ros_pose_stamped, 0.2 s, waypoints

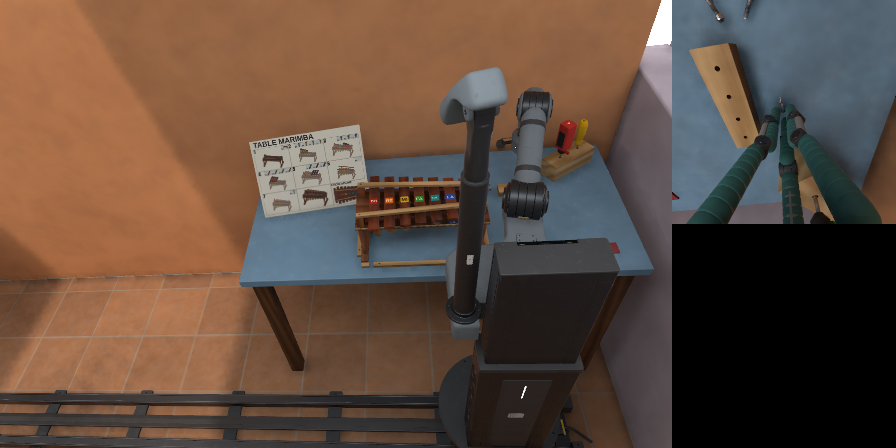R 660 -143 20, 1 -7 -100, 83 56 -3, 11. Base. Camera -740 295 1329, 67 15 -73, 6 -99 -15
pose: {position: {x: 0.6604, y: -0.1427, z: 0.0202}, orientation: {x: 0.469, y: 0.883, z: -0.027, w: 0.019}}
gripper: {position: 0.0111}
base: {forward: 0.0000, left: 0.0000, turn_left: 0.000}

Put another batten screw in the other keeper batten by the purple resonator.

pose: {position: {x: 0.6478, y: -0.1364, z: 0.0458}, orientation: {x: 0.504, y: 0.862, z: -0.040, w: 0.000}}
gripper: {position: 0.0081}
